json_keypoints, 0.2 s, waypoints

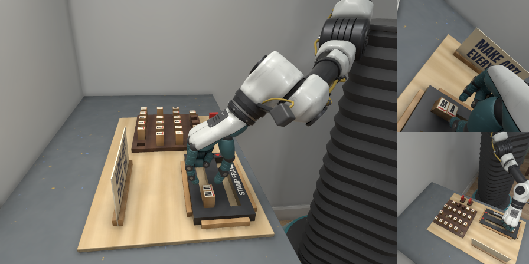R 614 -260 72, 2 -2 -100, 70 -71 3, 16, tips 15 25 124, 15 69 125, 6 43 73, -10 41 64, -21 40 57. Base. Camera 968 -14 387, -71 -54 -45, -62 79 3
{"arm": {"points": [611.7, -258.0, 192.1, 601.6, -247.1, 71.6, 626.8, -272.5, 72.6], "thumb": [15.0, 25.3, 123.9], "index": [15.0, 68.8, 125.3], "middle": [6.3, 43.4, 73.5], "ring": [-10.2, 41.1, 64.0], "little": [-21.4, 39.6, 56.9]}, "base": [0.0, 0.0, 0.000]}

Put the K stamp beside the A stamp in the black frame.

{"arm": {"points": [599.2, -281.0, 200.1, 588.6, -270.0, 79.7, 614.4, -295.9, 80.6], "thumb": [15.1, 25.5, 124.0], "index": [15.2, 68.7, 125.3], "middle": [6.1, 43.7, 74.3], "ring": [-10.2, 40.4, 65.1], "little": [-21.2, 39.6, 57.9]}, "base": [0.0, 0.0, 0.001]}
